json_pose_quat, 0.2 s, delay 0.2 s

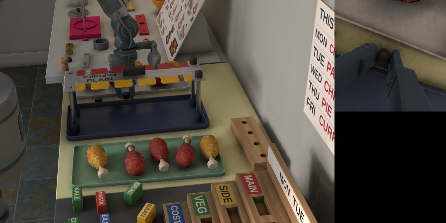R 541 -3 24, 0 0 -100, 99 -17 0, 22. Camera 77 -1534 912, 31 80 -52, 93 -38 -2
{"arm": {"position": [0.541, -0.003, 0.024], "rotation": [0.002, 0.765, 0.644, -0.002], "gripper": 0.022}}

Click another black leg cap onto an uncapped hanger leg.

{"arm": {"position": [0.508, -0.011, 0.106], "rotation": [-0.021, 0.782, 0.622, -0.034], "gripper": 0.000}}
